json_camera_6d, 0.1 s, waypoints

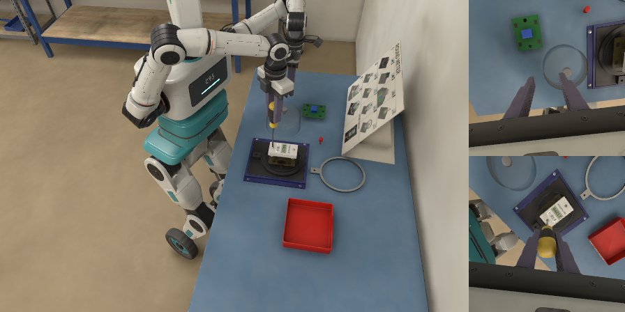R 131 -135 1214, 5 66 75, 51 63 -59, 29. L 219 -280 1413, 5 66 75, -20 74 -64, 50. Base. Camera 1057, -5 -66 -75
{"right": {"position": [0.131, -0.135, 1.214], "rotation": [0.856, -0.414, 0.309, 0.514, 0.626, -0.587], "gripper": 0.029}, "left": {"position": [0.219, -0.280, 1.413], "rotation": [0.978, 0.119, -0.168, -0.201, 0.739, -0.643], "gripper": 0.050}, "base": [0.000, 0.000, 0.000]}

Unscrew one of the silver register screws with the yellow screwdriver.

{"right": {"position": [0.131, -0.131, 1.217], "rotation": [0.841, -0.430, 0.327, 0.538, 0.613, -0.578], "gripper": 0.000}, "left": {"position": [0.219, -0.281, 1.414], "rotation": [0.978, 0.119, -0.168, -0.201, 0.739, -0.643], "gripper": 0.050}, "base": [0.000, 0.000, 0.000]}
